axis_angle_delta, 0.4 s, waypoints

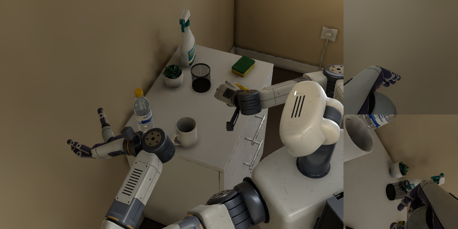R 571 -57 131, 39 -37 -84, 85 49 17, 13, tips 15 27 124, 15 67 126, 6 44 74, -10 40 66, -21 39 60. L 415 470 466, 97 24 4, 20 -88 43, 96, tips 15 12 123, 21 -106 124, 4 -106 125, -13 -107 122, -28 -104 102. Base. Camera -370 485 1360, 61 -20 -76, -42 -90 -9

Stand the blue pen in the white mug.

right position: -1.6 -1.4 -7.4; rotation: -0.90 -0.30 0.31 22.4; gripper: 1.4; thumb: 0.0 0.0 0.0; index: 0.0 0.0 0.0; middle: 0.0 0.0 -0.1; ring: 0.0 0.0 0.0; little: 0.0 0.0 -0.1
left position: 0.0 0.0 0.0
